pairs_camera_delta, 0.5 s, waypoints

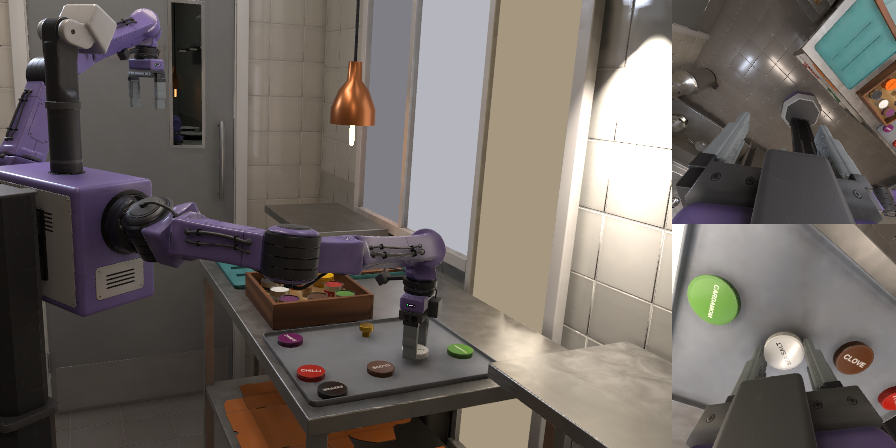R 164 256 1308, -5 97 22, -43 18 -88, 54. L -531 -338 1769, -4 97 22, 82 16 -55, 94. Base. Camera 561, 4 -97 -22

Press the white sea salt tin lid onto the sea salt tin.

R: position x=-151 y=-93 z=+114 rotation rx=+0.0 ry=+0.0 rz=+0.0 grip=-9 | L: position x=-1 y=+0 z=+0 | base forward=+0 left=+0 turn_left=+0.0
